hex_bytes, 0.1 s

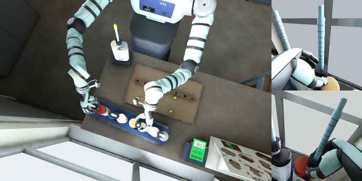R -212 817 89, 41 89 -20, -46 1 -89, 37, tips 13 15 104, 18 64 106, 3 65 105. L 14 814 -2, -58 75 -33, -49 0 87, 36, tips 13 -15 105, 18 -63 106, 3 -63 105. Base. Camera 1061, 0 98 21, 100 0 0

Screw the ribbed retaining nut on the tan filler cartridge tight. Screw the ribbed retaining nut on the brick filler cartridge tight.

7F681A7F290C7F16188BC80080080080080080080080080080780380496D81866D8C5800800800800800800800800800800800800
